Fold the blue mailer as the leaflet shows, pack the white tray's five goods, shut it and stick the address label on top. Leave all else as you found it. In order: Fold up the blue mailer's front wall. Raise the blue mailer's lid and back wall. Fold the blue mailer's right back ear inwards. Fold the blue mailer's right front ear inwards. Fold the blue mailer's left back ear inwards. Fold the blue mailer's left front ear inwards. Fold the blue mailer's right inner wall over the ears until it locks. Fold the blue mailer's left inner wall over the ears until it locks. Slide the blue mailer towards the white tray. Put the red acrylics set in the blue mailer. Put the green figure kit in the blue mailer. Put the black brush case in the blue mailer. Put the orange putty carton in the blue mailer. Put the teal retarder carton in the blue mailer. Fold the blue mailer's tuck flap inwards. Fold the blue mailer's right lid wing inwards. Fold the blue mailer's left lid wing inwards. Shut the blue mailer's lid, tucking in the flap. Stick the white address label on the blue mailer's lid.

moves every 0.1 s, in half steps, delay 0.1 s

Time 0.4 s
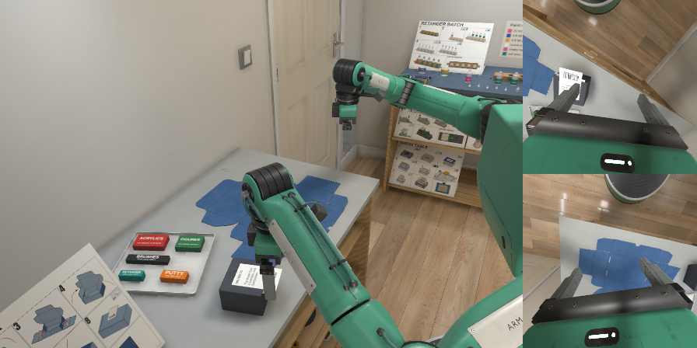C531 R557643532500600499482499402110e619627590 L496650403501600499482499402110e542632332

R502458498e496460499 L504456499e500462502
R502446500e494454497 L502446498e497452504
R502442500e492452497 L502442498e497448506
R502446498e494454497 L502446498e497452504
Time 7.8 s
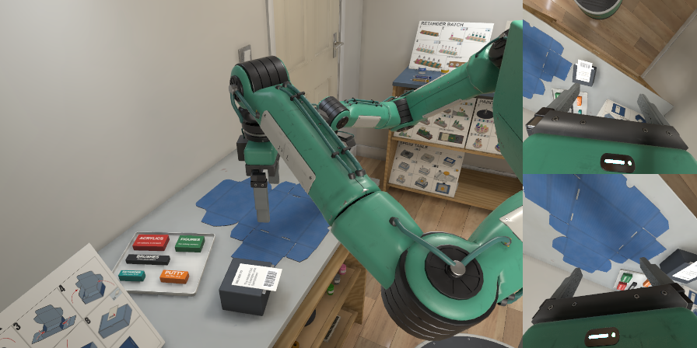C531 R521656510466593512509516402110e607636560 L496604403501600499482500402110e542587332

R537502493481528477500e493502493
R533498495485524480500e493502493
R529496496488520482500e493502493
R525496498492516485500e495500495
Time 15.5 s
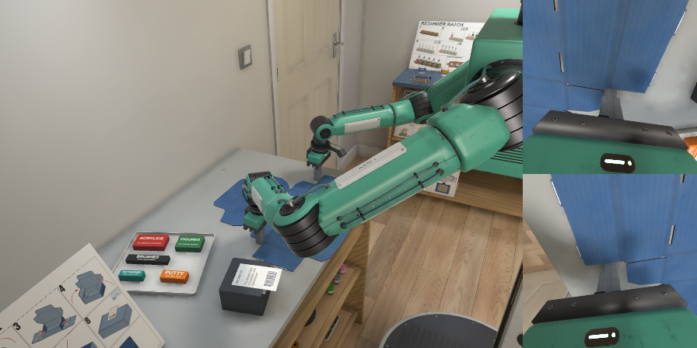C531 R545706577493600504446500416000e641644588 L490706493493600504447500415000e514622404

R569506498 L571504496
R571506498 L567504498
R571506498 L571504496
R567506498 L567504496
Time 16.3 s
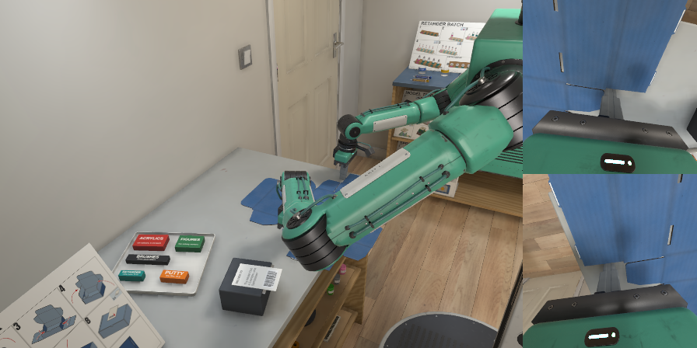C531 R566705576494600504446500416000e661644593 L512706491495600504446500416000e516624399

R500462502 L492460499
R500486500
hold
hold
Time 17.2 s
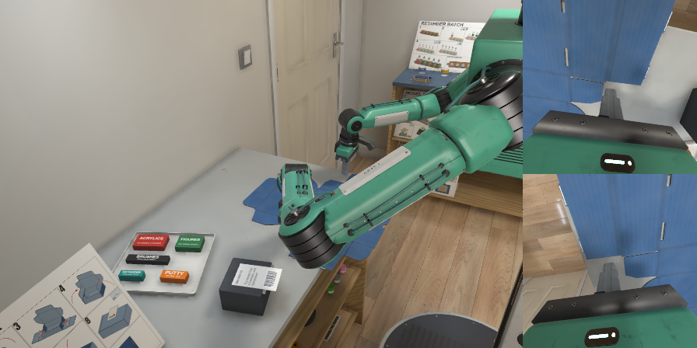C531 R566700576494600504446500416000e660643594 L511700491494600504446500416000e515622398

hold
R500498500
hold
R509498479499498506500e510498501 L513498508500488498514
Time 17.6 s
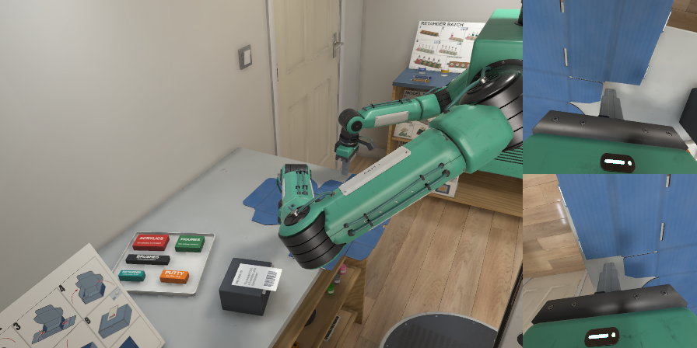C531 R566700576494600504446500416000e660643594 L511700490494600504446500416000e515622398

R527500441500496516500 L531498523501466492508
R541502415501496522500 L544496533504448488507
R542500407501496524500 L549494535504442488500
R540500409501496524500 L549496535504444488511
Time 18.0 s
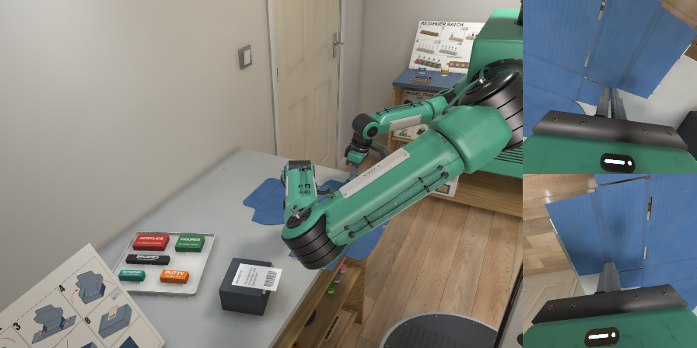C531 R573700560480598504449493414000e671645592 L519700497500600505478504403011e517627403

R540502407499494524500 L547498537504444486500e514528528
R540502407499494524500 L545498537504442486505
R540500409501496524500 L545494537504444488500
R542500407501496524500 L547496535504444486506
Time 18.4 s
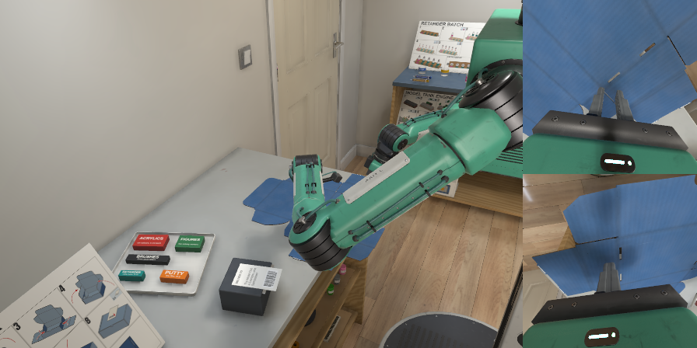C531 R581700540462593503454484413000e682650585 L529699505507599508521507402022e521634408

R542498407501494524500e548518462 L545496535504444486500
R542500407501494524500e548518461 L545496537504444488505
R540500407500494526500e551520453 L545496539504444488500
R538506406501496524500e548522446 L543498537504444488506
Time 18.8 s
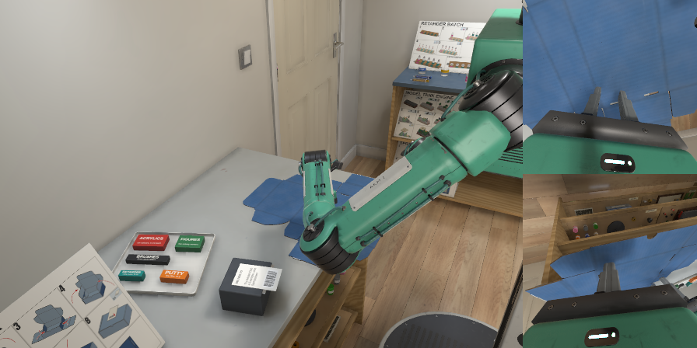C531 R590700520445584501461476411000e694655576 L539699513512598514560505420033e527641413

R531516410499496522500 L543498535504442488500
R515536421500496516500 L536508528504454488500
R495564437 L524524518501472492500
R486560460 L511534510500486498500e515514508
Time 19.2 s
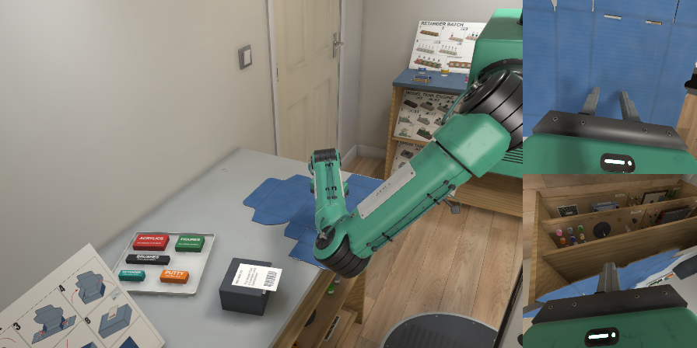C531 R593708504436577500466472410000e699660563 L546701519513597520583500444039e534648416

R490532482 L504536503e508508503
L502528500
L502526498
R493500507 L502532498
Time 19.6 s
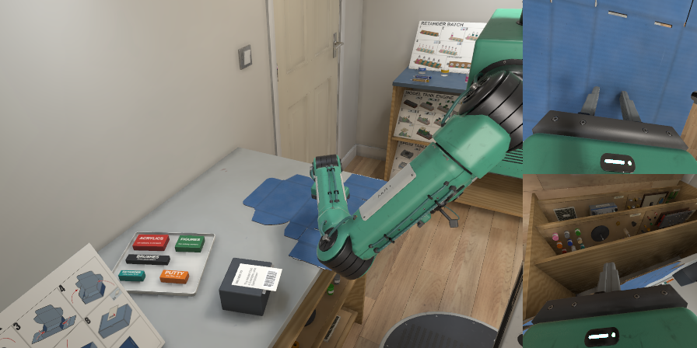C531 R592712501436577500466472410000e698662560 L547705520513597521584500446039e535649416

R473500518
R467488521
R478466515e479498517
R489454506
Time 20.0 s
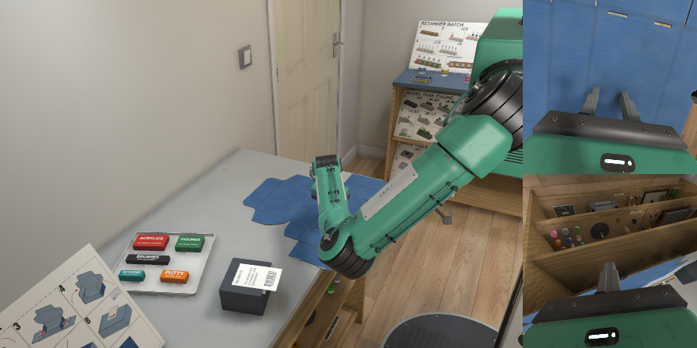C531 R587709505436577500466472410000e694662563 L547705520513597520584500446039e535649417

R489450508
R478450513
R469454520
R464462527
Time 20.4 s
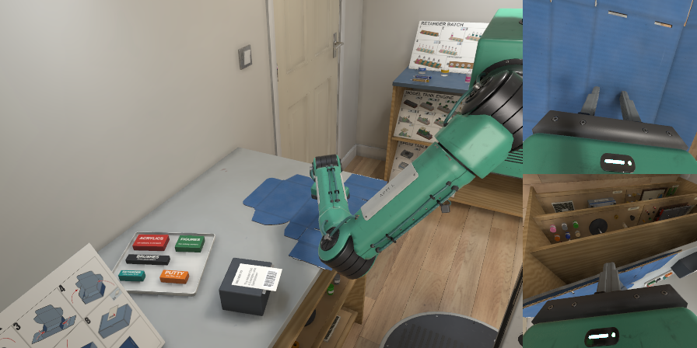C531 R584700506437577500466472410000e690662565 L547705520513597520584500446039e535649417

R463470533
R462480537e470494526 L504532499
R458488536e466494523
R452496536e467496517
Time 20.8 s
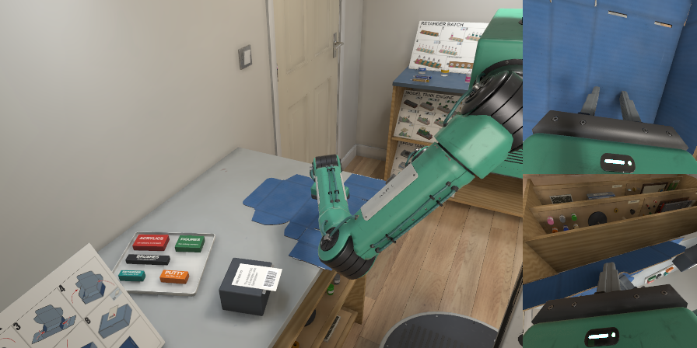C531 R577695513437577500466472410000e684661569 L547705520513597520584500446039e535649417

R453508534e470498512
R457522530e475500508
R462534527e479500503
R475532521e488500500
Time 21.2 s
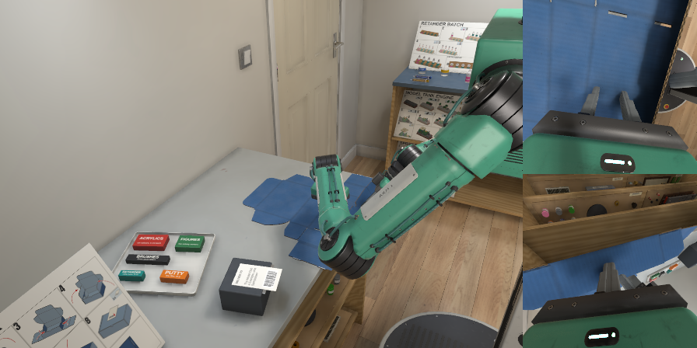C531 R568699518436577499467472410000e679660571 L547705520513597520584500446039e535649417

R486518512e494502499
R495508505e498502498
R508492499e504502499
R522482489e513502496
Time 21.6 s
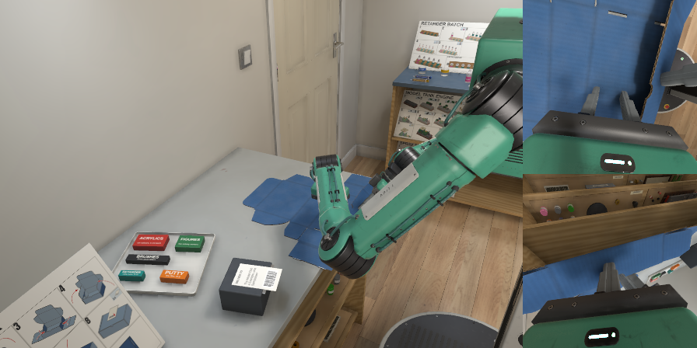C531 R569698518436577500466472410000e679660571 L547705520513597520584500446039e535649417

R535480481e521502493
R540474475e523500491
R538466477e519500493
R533456479e515502492
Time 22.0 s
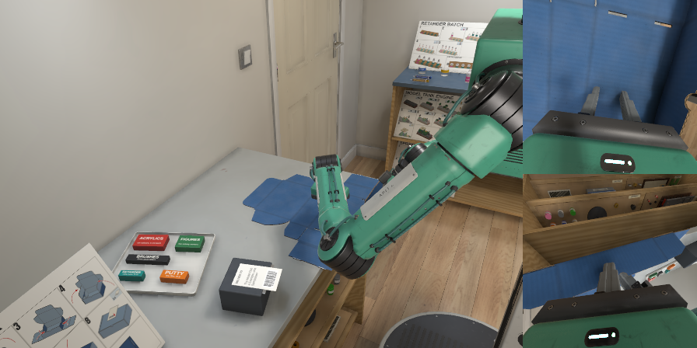C531 R576692513436577500466472410000e684660570 L547705520513597520584500446039e535649417

R533454479e513502492
R527464484e509502493
R513484492
hold
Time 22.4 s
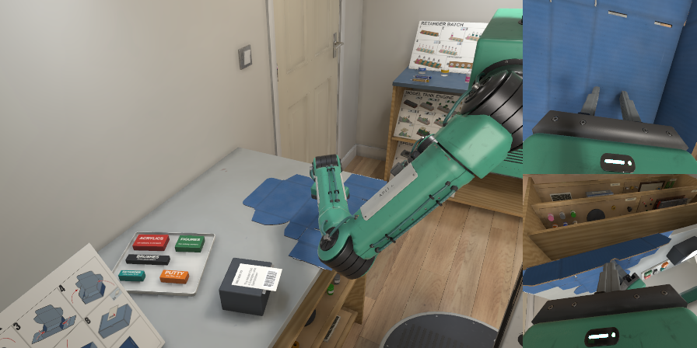C531 R582685510436577500466472410000e686661569 L547705520513597520584500446039e535649417

hold
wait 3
R498500502
R497502504
hold
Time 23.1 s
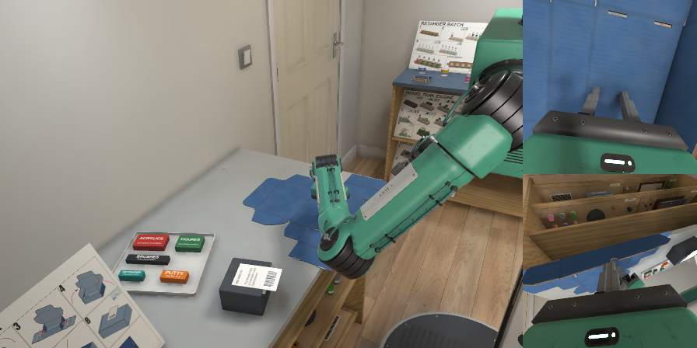C531 R581685510436577500466472410000e686661569 L547705520513597520584500446039e535649417

hold
hold
R511490548477512491500 L505516493502500500505
R520480596456522480500 L507500483504500499527
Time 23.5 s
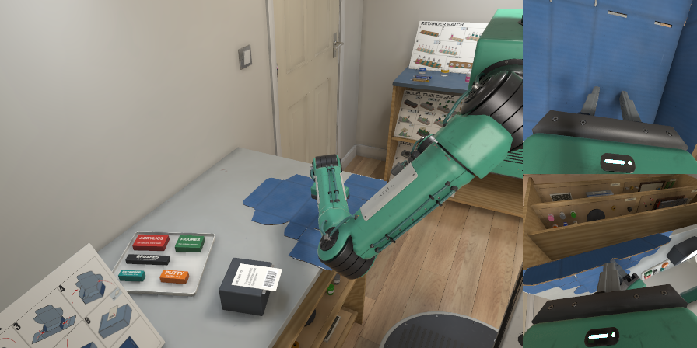C531 R582685514438579497462467413000e688659572 L546705520513597521585500447043e535649416

R528474615449526476500e546416598 L512494461509502495500
R529472609449528476500e547404596 L517490442515502492517
R523470606447528476500e546400586 L515490440517500492500
R514474601447526478500e537410568 L511500449513500494500
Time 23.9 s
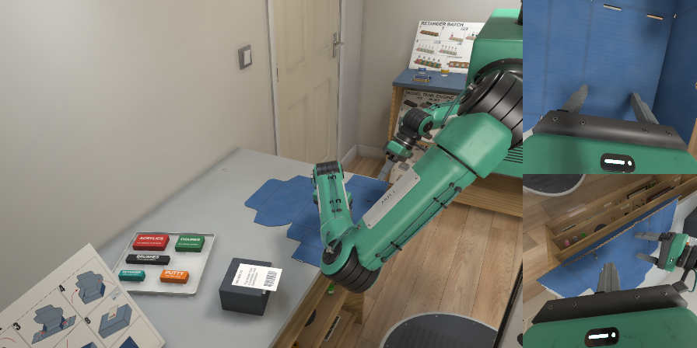C531 R588679538451584476439447440000e698639591 L549703510518594529584500446082e536649401

R497482591449528478500e517434549 L506512473507500495500
R483490576449528476500e496466528 L501518492504500499500
R469494562447526476500 L500512498505500509500
R462496553447526478500 L500510498510500518500
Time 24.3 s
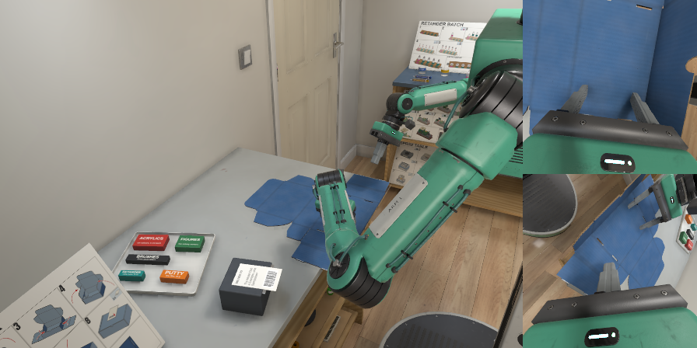C531 R584676555458578454421443477000e698630599 L550704506518593533584503446082e537648396

R457498548447526478500 L500508498513500522500
R452498550447528476500 L500508498513500522500
R450498549449526476500 L500508498513500522500
R450498553449526476500 L500508498513500524500e515506478
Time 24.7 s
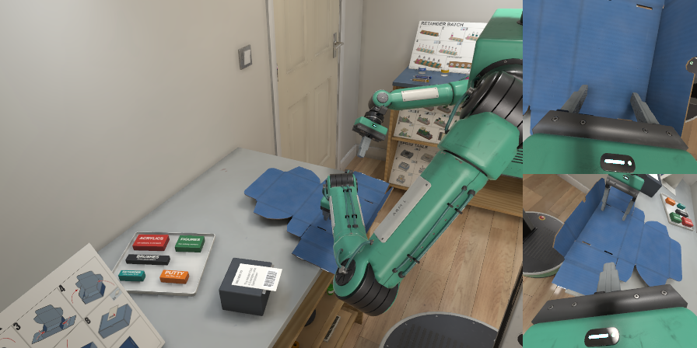C531 R574676567459562434411456514000e689636598 L550703506505591542583520447082e540649391

R450498551447526476500 L500508498513500524500
R450498551449528476500 L500510498513500522500
R449502547449528476500 L498510498508500513500
R448512541453526479500
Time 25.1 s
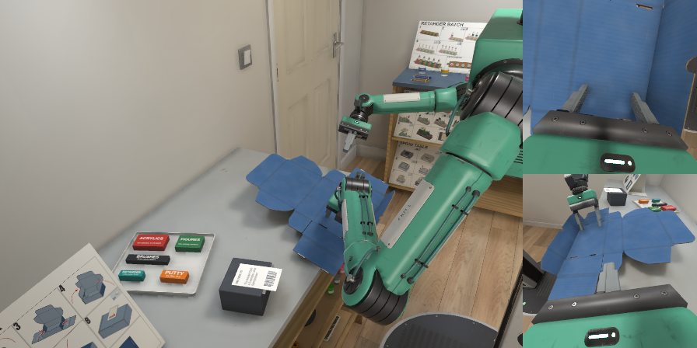C531 R563676578454541422412485544000e677642595 L551702506493587550579535450081e543650387

R436536535466518485500
R427558532481510491500
R422578519
R425586501
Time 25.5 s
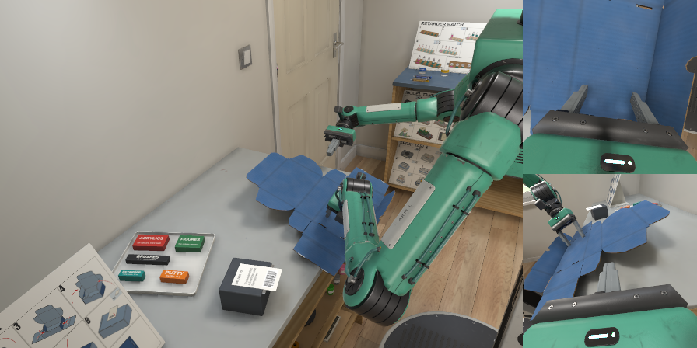C531 R548687586449530419415500553000e656646590 L551702506493587550579535450081e543650387

R438558471
R451522444
R459504433
R459500431
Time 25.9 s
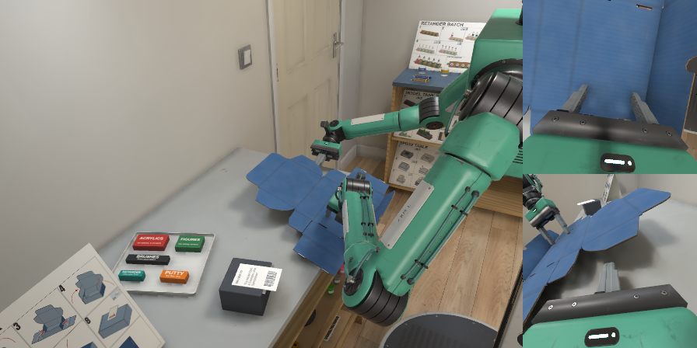C531 R537695576449530419415500553000e644649583 L551702506493587550579535450081e543650387

R459500433e479508481
R461500438 L498514500
R475498460 L496518499493500493500
R492494487 L494520501485500480500
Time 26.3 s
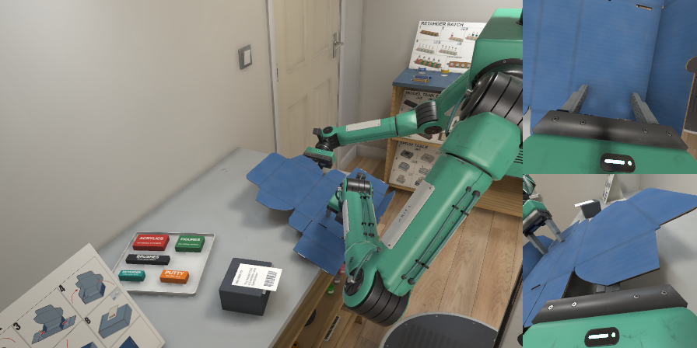C531 R529695564449531420415500553000e641651579 L551702506496587548580532449081e542650388

R500492500 L494522501481500475500
R500490502 L496522501481500475500
R500490500 L496524499483500477500e481496534
R502486498 L496524499483500477500e483496532
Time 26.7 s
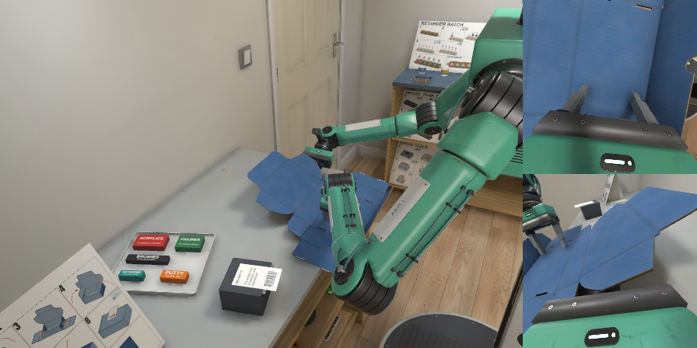C531 R529694564449531420416500554000e641651580 L550704506514592536584508446081e538648394

R518462488498500500500 L498522500488500486500e493500523
R536438477496500501500
R554436465495500503500
R560446462495500503500
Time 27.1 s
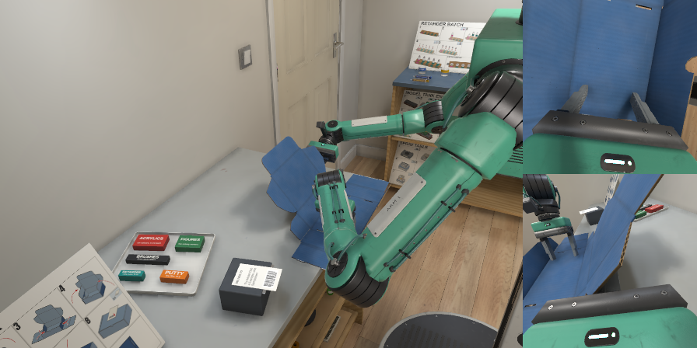C531 R535683560448529419416500554000e653652583 L550704506520593532584500446081e536648396

R567458457493500503500
R560470460493500503500
R511492492498500502500
R460512527502498498500
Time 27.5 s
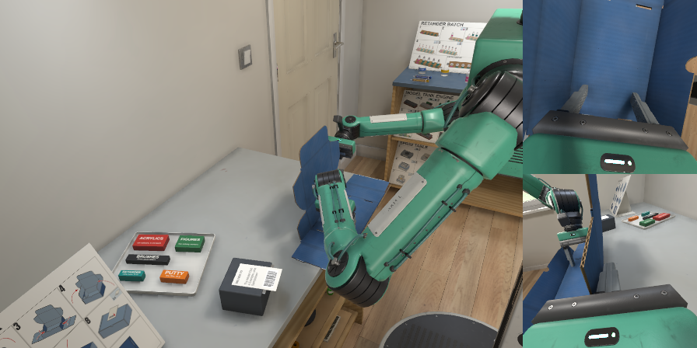C531 R545677554447526419416500554000e665653583 L550704506520593532584500446081e536648397

R436532539505498497500e419488504
R436546537505500497500
R447558533507500497500
R458560528507500497500
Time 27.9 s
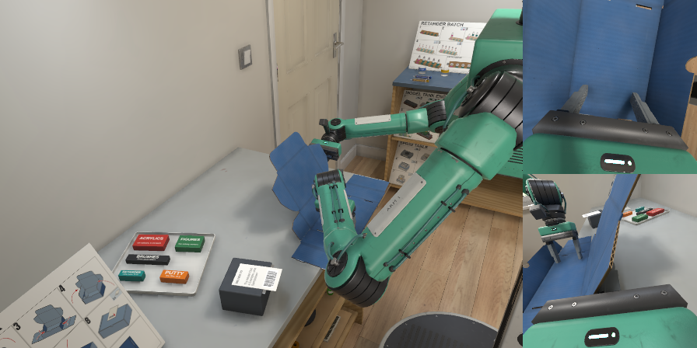C531 R532686562449529419415500553000e647651582 L550704506521593531584499446081e536648397

R475540517
R491514505
R500502500502502498500
hold
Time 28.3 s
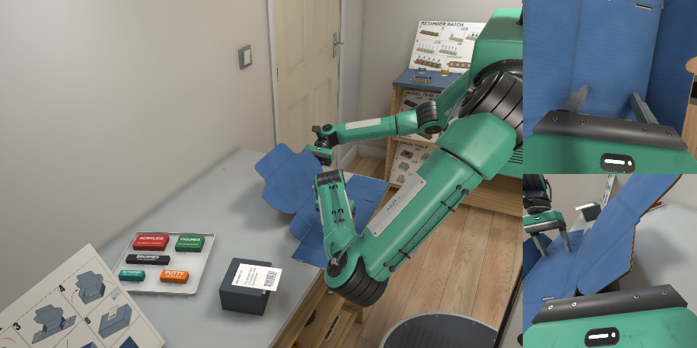C531 R529692564449531420416500554000e642650580 L550704506521593531584499446081e536648397

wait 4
R500498498
hold
hold
L494500487502500502503
L484486471502500500510
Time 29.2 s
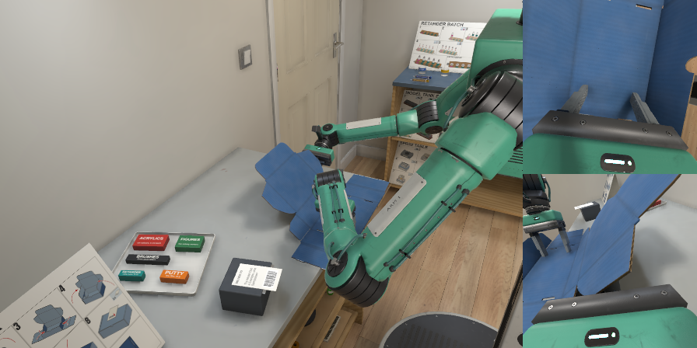C531 R529692564449531420416500554000e642651581 L550704506521593532584499446081e536648396

L469482447504500501500
L459488423506500499507
L452496410507500497500e497452411
L452498410507500497506e496448417
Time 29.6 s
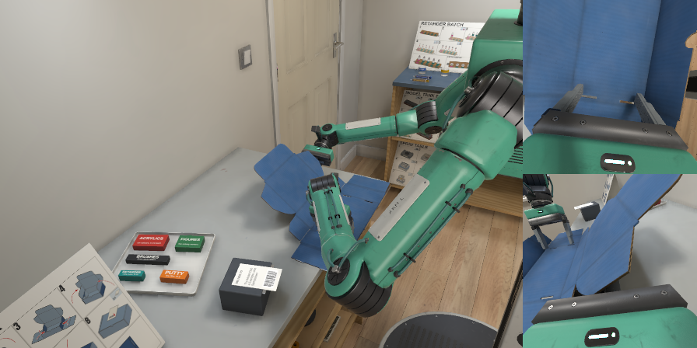C531 R528691564449531420416500554000e642650581 L541702491522591535584500446098e535640380

L452504416507498497500
R505496497 L460510429507498497500
R523474483500498502500 L476524456
R541454468498498502500 L492532483
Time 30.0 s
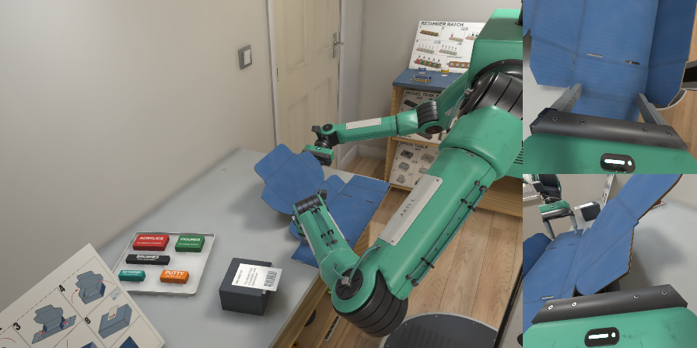C531 R529691563449531420416500554000e645651581 L532704477523589539585501447104e536632367

R552444463495498503500 L503528496
R554446463493500503500
R556456464493500503500
R560464460493500503500
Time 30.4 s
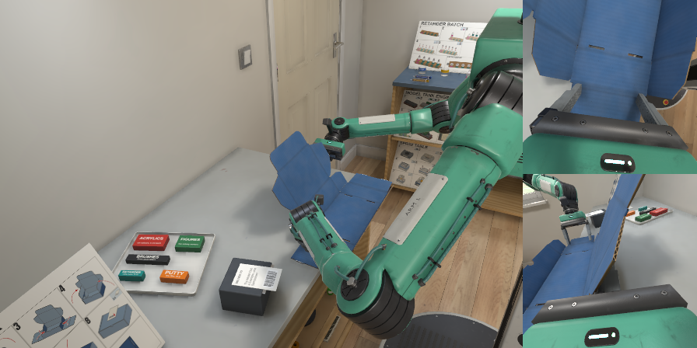C531 R540679555449528419415500553000e661652583 L532704477525588540585500447104e536632367

R567476457495500503500e574502505
R571488456
R571506458
R566522461500498500500
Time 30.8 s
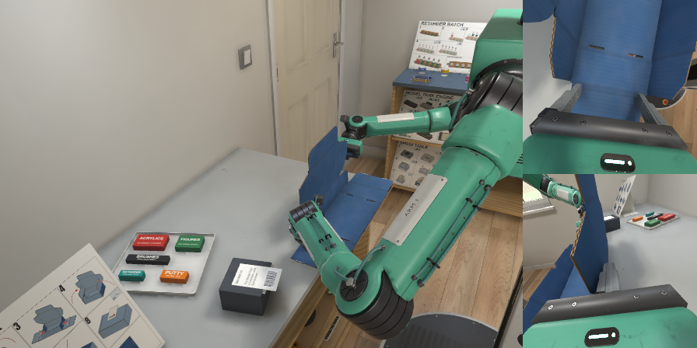C531 R555675546448526418416500554000e677653583 L532704477525588540584500446104e536633367

R558542464500498498500
R553556469502498498500
R542568476
R531570482502500498500
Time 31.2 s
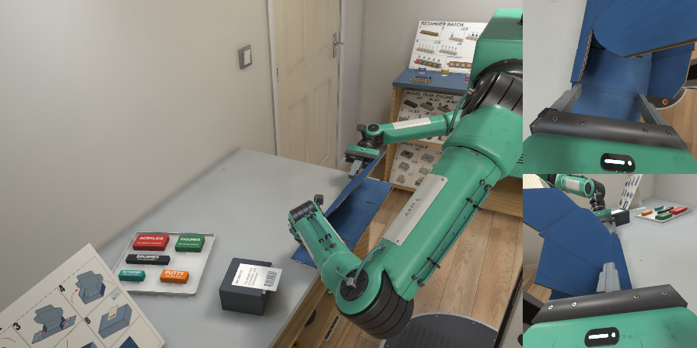C531 R567685540449527418415500553000e686654579 L532704477525588539584500446104e536633367

R518548490
R502522498
R482486510
R458452522500500498500
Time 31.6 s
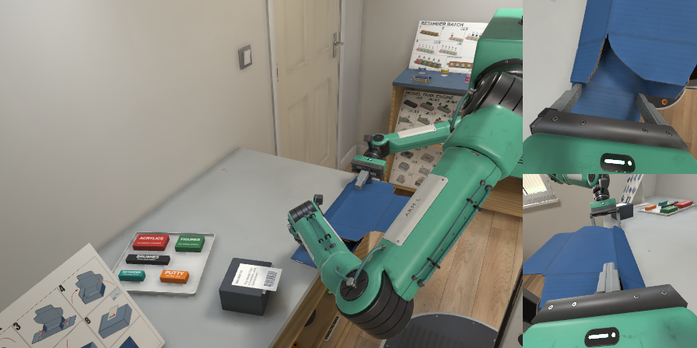C531 R570690538449526418415500553000e687655578 L532704477526588539584499446104e536633368

R436438535
R426446538500500500500
R419464543
R416484546
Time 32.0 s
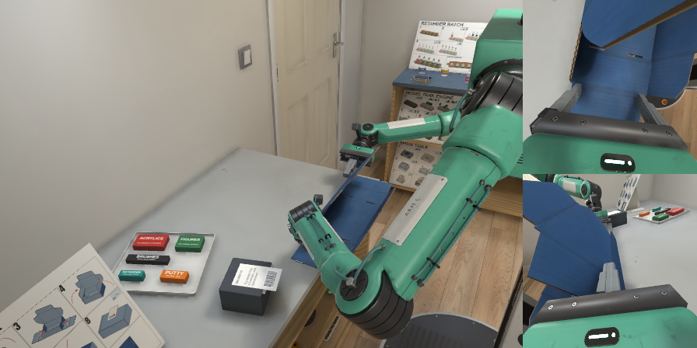C531 R556679546449525418415500553000e673654582 L532704477525588539585499447104e536633367

R420510547502500498500
R427526542505500497500
R454520526
R485506508
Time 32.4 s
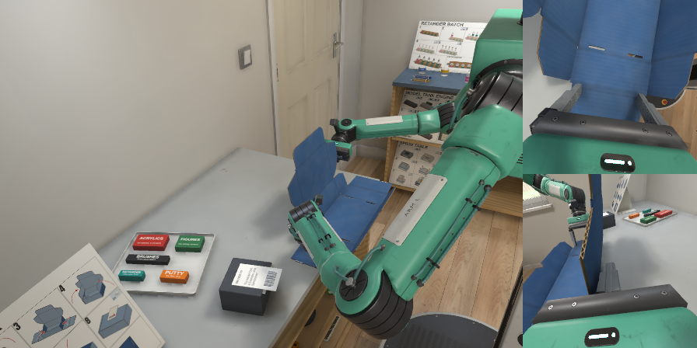C531 R539682556450527418415501552000e657653582 L532704477526588539585499447104e536633367

R500500500502502500500
hold
R503502505504500499500
R524518528513502496500
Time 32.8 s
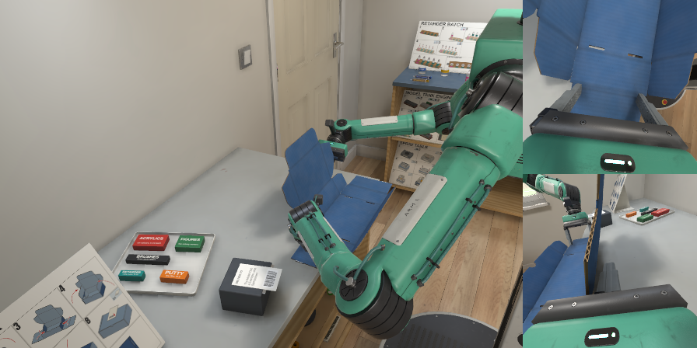C531 R540682556449528419415500553000e657653582 L532704477525588539585499447104e536633367

R547534551523504491500e546476533
R562542563528506490500e555472538
R561544567528506488500
R558544563530506486500
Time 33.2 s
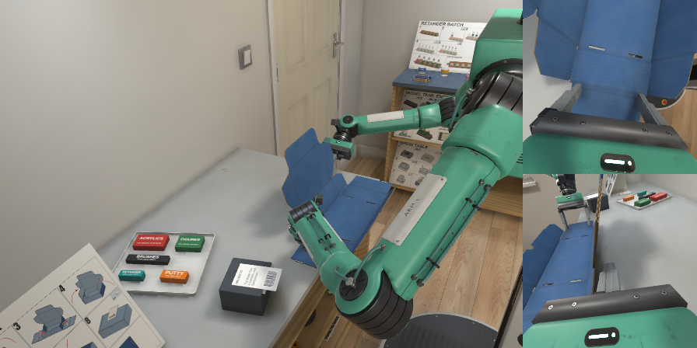C531 R550690567449544426417496555000e668648589 L532704477525588539585499447104e536632367

R547542553537506485500
R520536517543508484500
R487526480547508481500
R471520461549508481500
